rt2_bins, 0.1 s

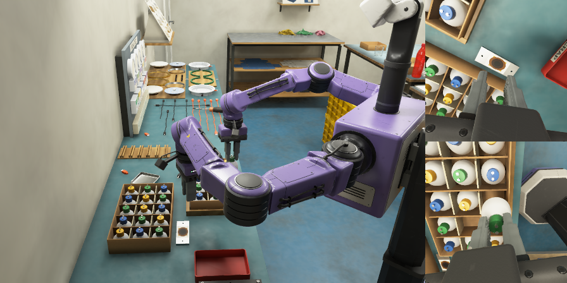R 507 109 142, 0 0 -100, -59 -80 0, 21. L 455 387 143, 0 0 -100, -89 45 0, 27. Base. Camera -202 1048 778, 58 -68 -44, -76 -65 1

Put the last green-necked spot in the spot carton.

0 128 129 124 128 128 128 210 128 128 128 128 128 128 183 128 128 128
